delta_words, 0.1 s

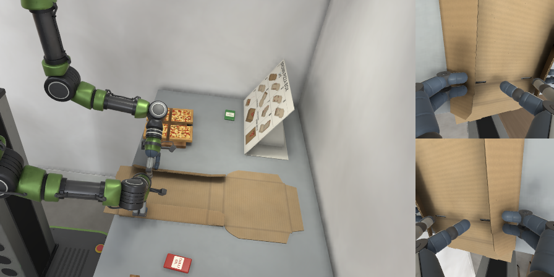R -134 980 801, 3 95 30, -6 30 -95, 49, tips 0 -32 130, 12 34 127, -12 35 127. L -123 977 931, -1 95 -30, -6 -30 -95, 50, tips 0 33 129, 12 -34 126, -12 -34 127. Base. Camera 1828, 6 64 76, 100 -9 0

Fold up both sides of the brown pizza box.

R down 8 away 6 tipaway 1 close 15t500500500i500489502m500486501 L left 1 down 10 near 7 tipnear 1 close 15t500501500i500511504m500512504 B500500500
